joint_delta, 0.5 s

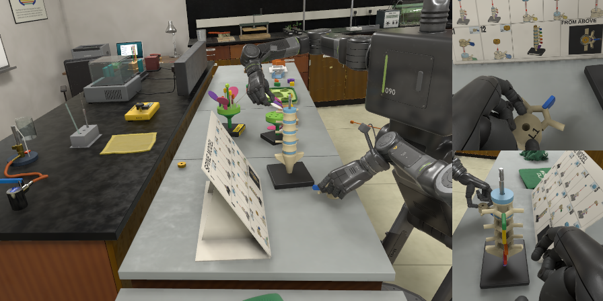R joints 89 107 -94 102 136 -82 -45, 225 -439 230, -36 36 -86, 71 71 0, 31, tips 16 15 107, 16 79 108, 6 44 74, -10 40 66, -22 39 59. L joints 61 25 -113 133 0 -75 128, 250 -55 60, -6 -50 -86, -99 11 0, 20, tips 17 -22 107, 17 -70 108, 6 -44 68, -9 -40 60, -21 -40 54. Torso joints 387. Base. Camera 914 698 638, -36 -84 -40, -90 42 -7

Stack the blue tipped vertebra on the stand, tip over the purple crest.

R500500501501500499501501t500500500i500500500m500500499r500500500l500500500 L692465609472794632361485t501491497i501510496m500500496r499499497l500499497 B500500500
